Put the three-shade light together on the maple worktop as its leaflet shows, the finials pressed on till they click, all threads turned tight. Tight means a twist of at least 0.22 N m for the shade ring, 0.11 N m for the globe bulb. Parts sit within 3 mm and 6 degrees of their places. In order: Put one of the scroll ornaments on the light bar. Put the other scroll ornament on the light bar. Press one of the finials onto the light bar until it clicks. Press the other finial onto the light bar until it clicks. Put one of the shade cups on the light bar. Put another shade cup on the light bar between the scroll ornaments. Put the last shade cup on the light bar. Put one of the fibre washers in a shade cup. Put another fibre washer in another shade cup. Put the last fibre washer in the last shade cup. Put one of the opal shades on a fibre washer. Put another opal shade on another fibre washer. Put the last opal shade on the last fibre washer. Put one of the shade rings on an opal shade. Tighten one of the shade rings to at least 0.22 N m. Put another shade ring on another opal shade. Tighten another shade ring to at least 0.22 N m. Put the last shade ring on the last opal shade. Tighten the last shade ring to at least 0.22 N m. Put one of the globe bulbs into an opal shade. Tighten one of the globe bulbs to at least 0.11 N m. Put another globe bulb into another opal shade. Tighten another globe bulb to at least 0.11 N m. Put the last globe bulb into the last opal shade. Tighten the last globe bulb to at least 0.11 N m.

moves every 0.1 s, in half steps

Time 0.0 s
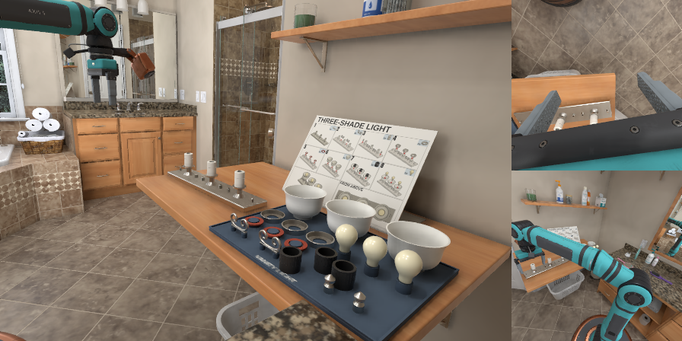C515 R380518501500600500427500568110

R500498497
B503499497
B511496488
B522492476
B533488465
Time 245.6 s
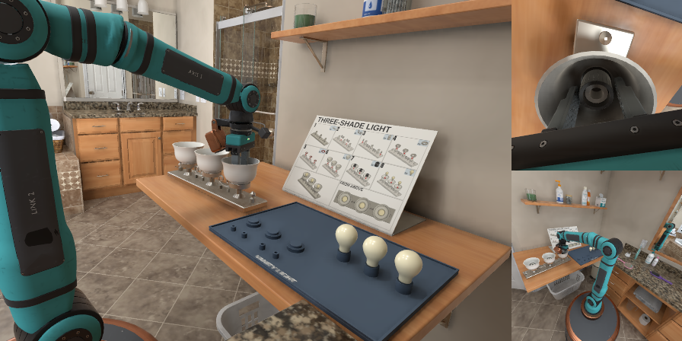C515 R489567481500600500472500404050

R499498498500362500500
R498498498500370500500
R498496498500410500500
R499496497498460499483
R498498499498522499500
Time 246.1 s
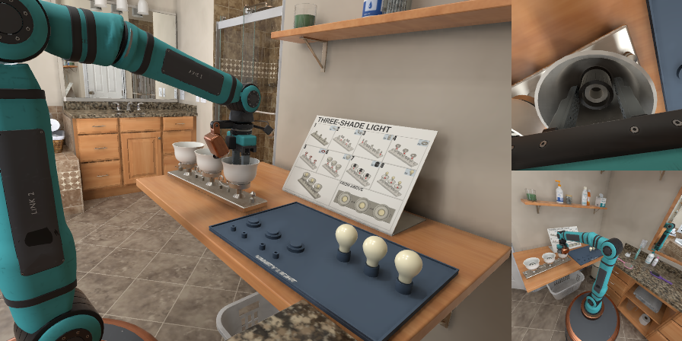C515 R489567481500600500550500413042

R499498497500566500500
R499498497500604500500
R499498497500624500500
R498498498500634500500
R498498498500638500500
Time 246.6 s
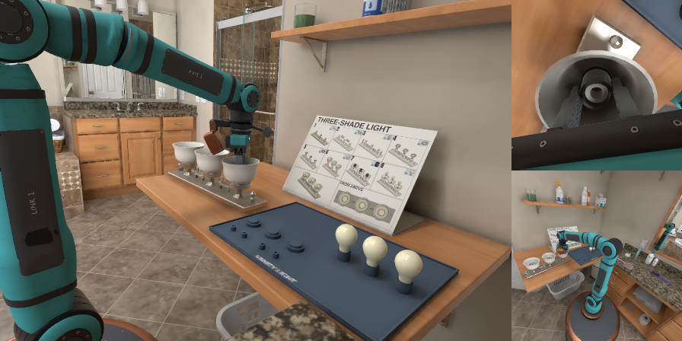C515 R489567481500600500480500402041

R500498498500638500500
R499498498500638500500
R499498498500638500500
R500498497500638500500
R499498497500638500500
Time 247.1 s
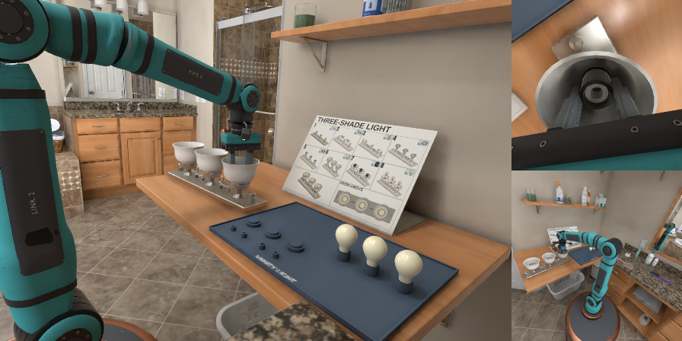C515 R489567481500600500405500468041

R499498497500638500500
R498498498500640500500
R498498498500640500500
R499498496500638500500
R498498497500638500500
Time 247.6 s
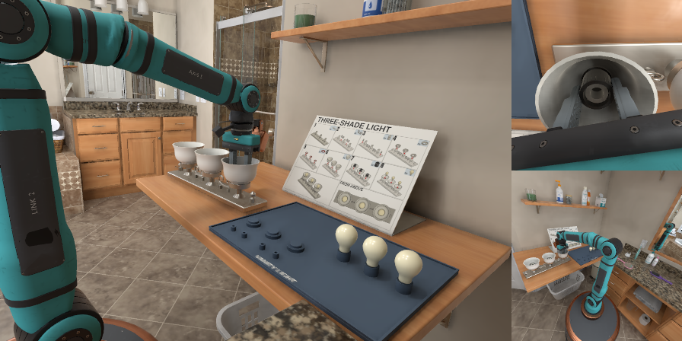C515 R489567481500600500425500566041

R497498497500638500500
R498498499500638500500
R499498497500638500500
R498498498500638500500
R498498498500640500500
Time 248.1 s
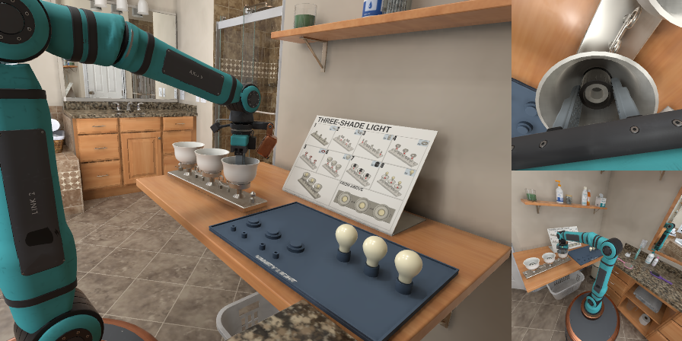C515 R489567481500600500519500598041

R498498498500640500500
R499498498500638500500
R499498498500638500500
R499498499500638500500
R499498497500638500500
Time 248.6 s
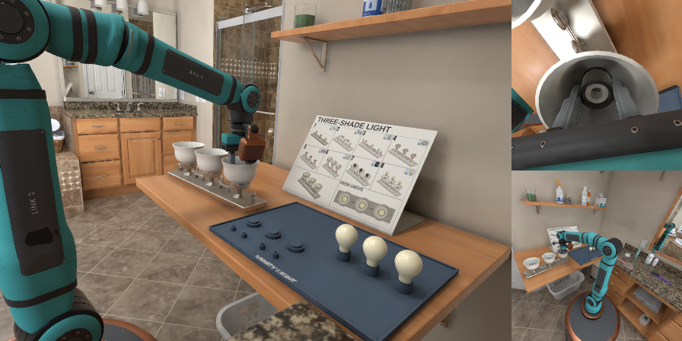C515 R489567481500600500595500532041

R499498497500638500500
R498498498500632500500
R498498498500592500500
R499498498500548500500
hold
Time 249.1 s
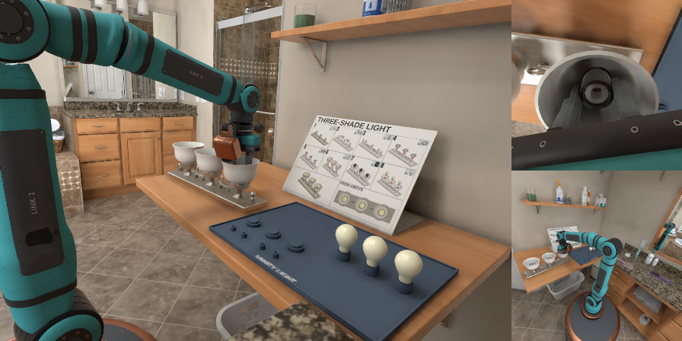C515 R489567481500600500588500453041

hold
hold
R499498498500464500510
R499498498500428500509
R499498498500392500500
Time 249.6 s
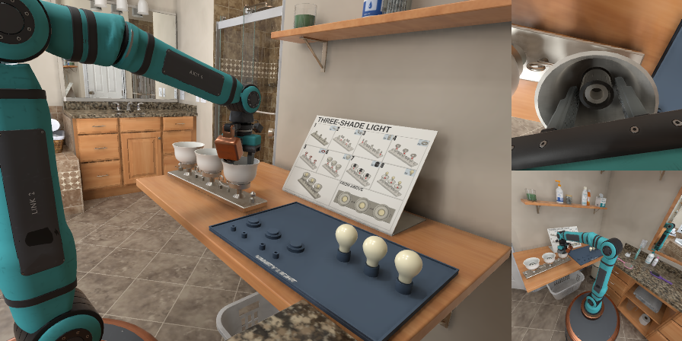C515 R489567481500600500595500468050

R497498499499376498500
R498498498500366498500
R498498498500362500500
R499498498500362500500
R499498497500362500500
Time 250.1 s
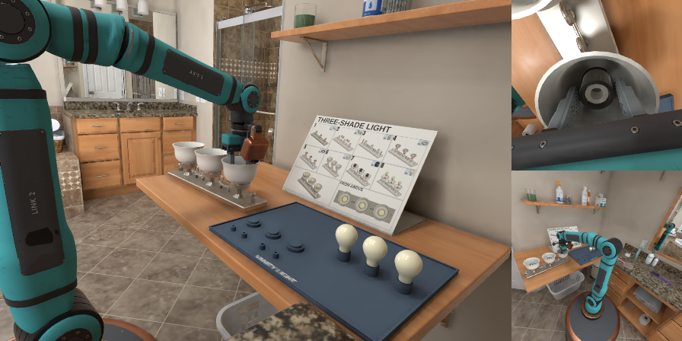C515 R489567481500600500579500562050

R498496499501362498500
R499496498502362499500
R499496498500362500500
R499498498500362500500
R498498498500360500500
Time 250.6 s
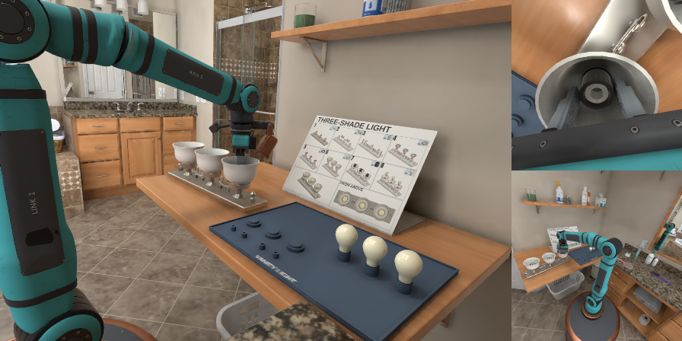C515 R489567481500600500486500599050

R498498498502360500500
R499498497502362501500
R499498497500362500500
R499498499500362500500
R499498498500362500500
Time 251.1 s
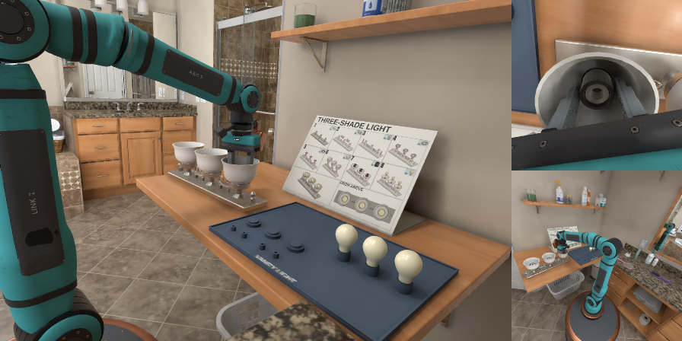C515 R489567481500600500407500537050

R499498498500362500500
R498498498500362500500
R498496498500362500500
R499496498500362500500
R499498497500362500500
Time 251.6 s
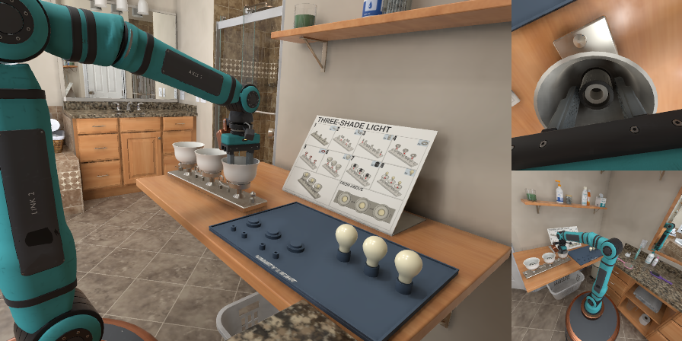C515 R489567481501600500421500438050

R498498499500362500500
R499498498498362501500
R499498498498362501500
R499498498500362500500
R498498498500370500500
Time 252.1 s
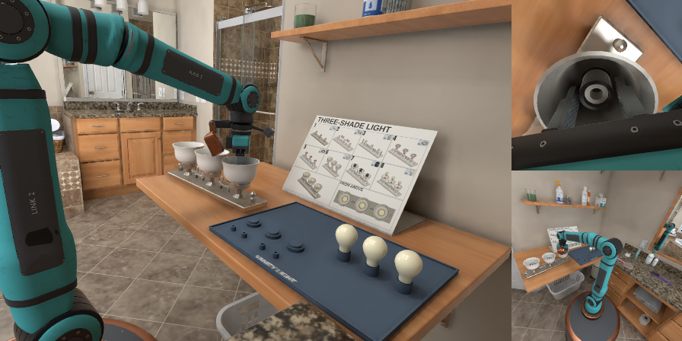C515 R489567481500600500514500401050

R498496498500410500500
R498498499500460500482
R498498499500520500500
R498498499500566500500
R499498497500604500500
